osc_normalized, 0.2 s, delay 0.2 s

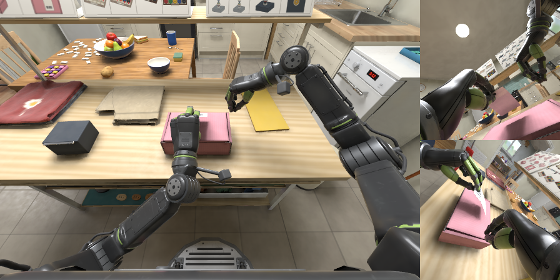R 544 -87 944, 6 17 -98, 26 95 18, 0, tips 15 44 123, 21 55 125, 4 51 125, -12 51 122, -28 53 109. L 472 47 968, 94 0 -34, -34 0 -94, 0, tips 15 -43 123, 23 -53 125, 6 -52 125, -10 -43 56, -22 -42 51. Base. Head 0 50. Camera 99 -1 1302, 64 0 -77, 0 -100 0

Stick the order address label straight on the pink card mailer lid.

[0.000, 0.000, 0.000, 0.000, 0.000, 0.000, 1.00, 0.000, 0.000, 0.000, 0.000, 0.000, 0.000, 0.000, 0.000, 0.000, 0.000, 0.000, 0.000, 0.000, 0.000, 0.000, 0.000, 0.001, -0.007, 0.000, 0.000, 0.000, 1.00, 0.000, 0.000, 0.000, 0.000, 0.000, 0.000, 0.000, 0.000, 0.000, 0.000, 0.000, 0.000, 0.000, 0.000, 0.000, 0.000, 0.000, 0.000, 0.000, 0.000]
